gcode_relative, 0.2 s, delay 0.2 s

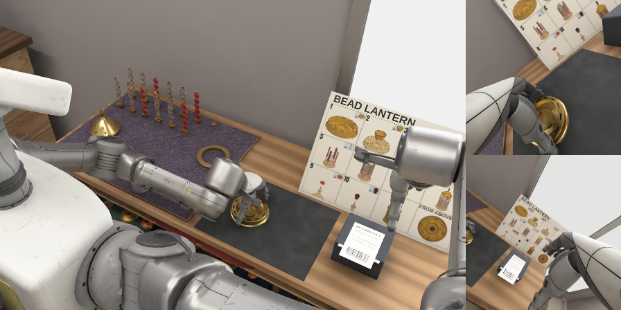R 474 -500 322, 0 0 -100, 100 0 0, 104, tips 9 -10 133, 25 112 135, 6 113 135, -11 113 131. L 559 -159 19, 0 0 -100, -100 5 0, 101, tips 9 7 134, 26 -109 136, 7 -112 135, -11 -108 131. Base. Camera -176 -509 939, 65 37 -67, 50 -86 2

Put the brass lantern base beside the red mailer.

T2 G91 G1 X0.0 Y0.2 Z6.7 A0.0 B0.0 C0.0 S102.4
